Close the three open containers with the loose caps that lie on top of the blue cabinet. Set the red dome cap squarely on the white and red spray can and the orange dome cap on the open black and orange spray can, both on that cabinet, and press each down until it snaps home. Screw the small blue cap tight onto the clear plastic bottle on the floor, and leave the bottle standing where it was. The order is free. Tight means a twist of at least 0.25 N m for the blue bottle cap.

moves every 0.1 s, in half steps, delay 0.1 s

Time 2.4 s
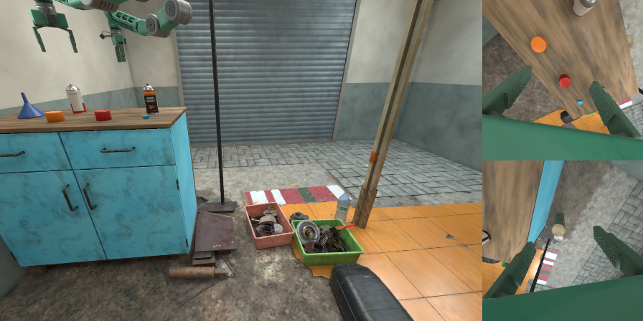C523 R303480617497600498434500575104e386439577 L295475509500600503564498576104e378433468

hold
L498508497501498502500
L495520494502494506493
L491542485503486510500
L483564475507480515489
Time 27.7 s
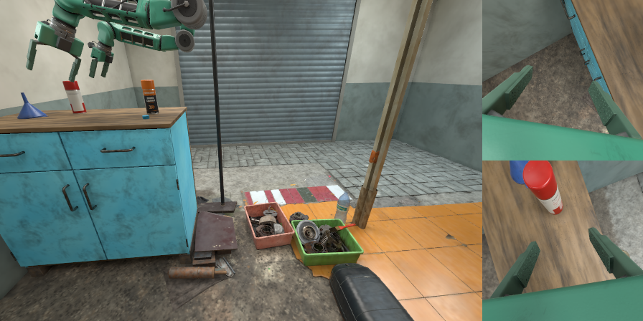C523 R303502551451587499499500600088e426458570 L335499440451586490547536581102e461450450

R589486520
R565488516
R543494510
R519498505
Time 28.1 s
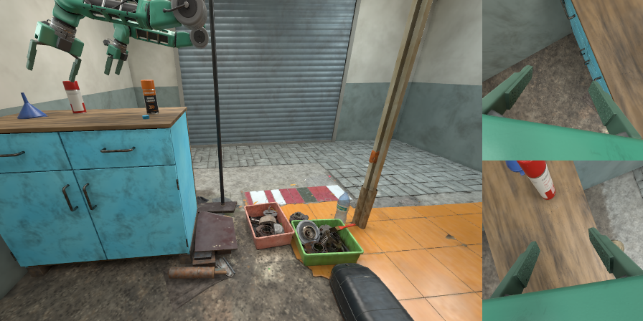C523 R320499555450587500499500600088e444454573 L336499440451586490547536581102e461451450

R507500502
Re503514500
hold
hold
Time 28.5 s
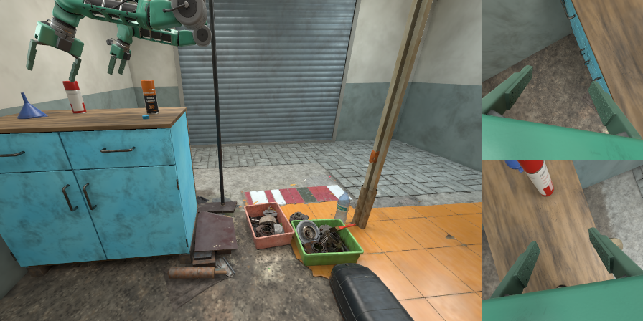C523 R323499556451587500499500600088e447452573 L335499440451586490547536581102e461451450

hold
Re501508502 B496500496
B486501485
B471502468
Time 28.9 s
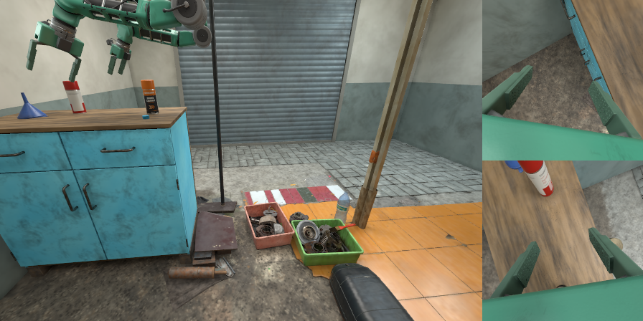C523 R323499556450587500500500600088e448453573 L335499441451586490547536581102e461451450

B457503453
B446504441
B441504435
B440505434
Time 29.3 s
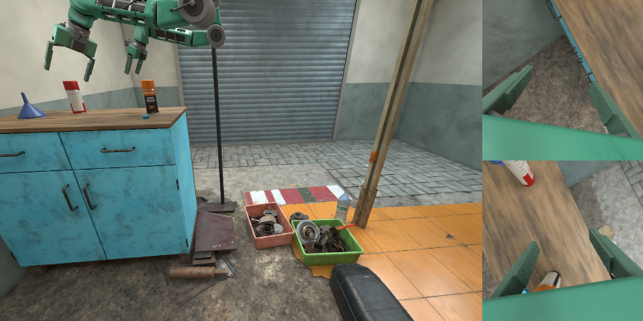C523 R346499567451587506512500599088e471453569 L344499451450586496556536574102e470451444

B445504440
B452504448
B465502461
B480501477
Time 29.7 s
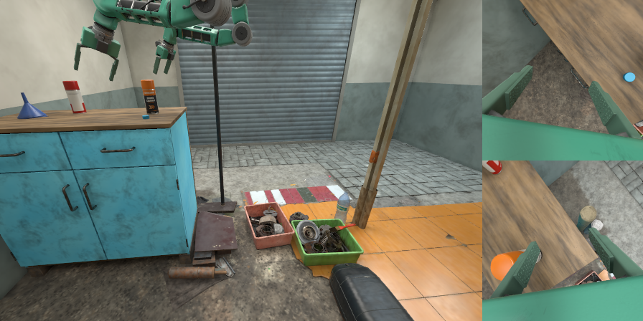C523 R382499578453587515530500596088e505453557 L359499464450587505569536563102e481451435

B494504491
B499515492
B498531485
B495544476
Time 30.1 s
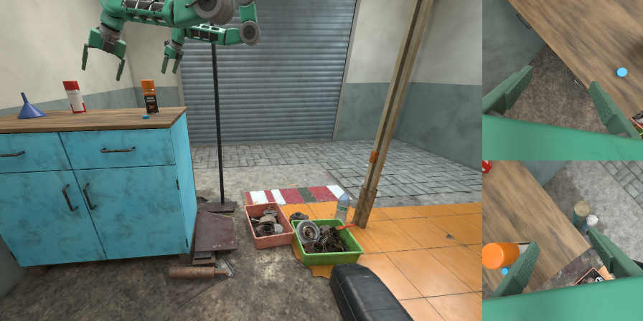C523 R390498579453587517534500594088e512453551 L362499466450586508572536560102e483451430

B494552472
B494551472
B495543476
B497529484
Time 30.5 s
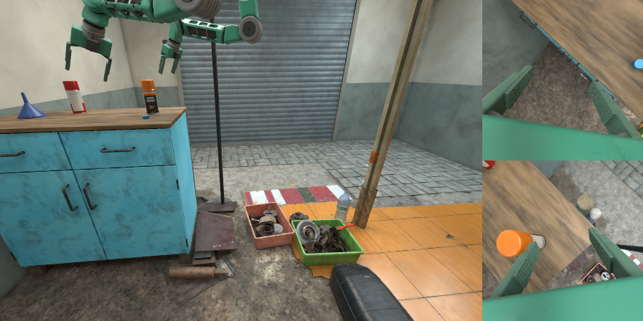C523 R393499563455587520541500591088e513453527 L356499453451586511576536554102e474451409

hold
hold
hold
hold
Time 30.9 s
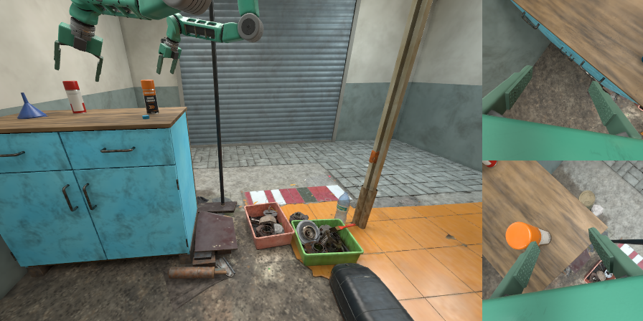C523 R394499557455587522544500590088e512453518 L354499448451586513578536552102e471451401

hold
hold
R501500494502496499500e503488500 Le500484500
R503500485502490496493e505488504
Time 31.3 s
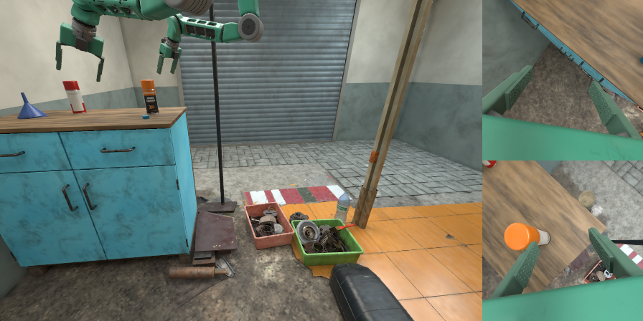C523 R394499558455587522544500590088e512453519 L354499449451586512577536552102e471451402

R506500472502480493500e509496508 Le500488500
R508502461504472492487e510508510 Le500498500
R509500453505464491500
R510502447506460488481
